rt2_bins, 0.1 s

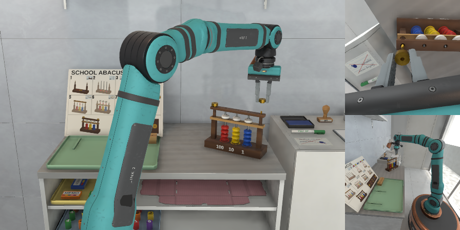R 719 -350 222, 0 0 -100, 1 100 0, 24. Camera -659 -412 599, 91 27 -31, 28 -96 0

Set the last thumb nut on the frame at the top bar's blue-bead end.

0 128 128 123 128 128 128 255
